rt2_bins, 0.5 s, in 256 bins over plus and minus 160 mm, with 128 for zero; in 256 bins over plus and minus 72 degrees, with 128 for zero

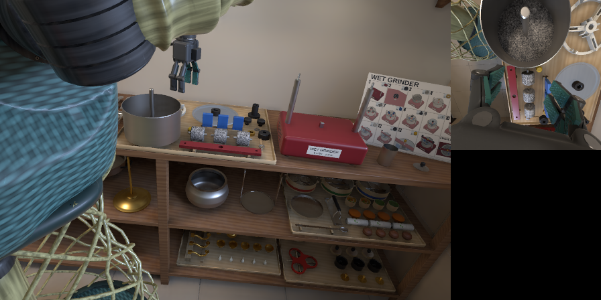R 556 109 229, -1 0 -100, 96 29 -1, 86. Base. Camera -119 -574 581, 69 49 -54, 63 -77 10

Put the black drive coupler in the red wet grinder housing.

0 184 81 99 128 128 91 84 128 128 128
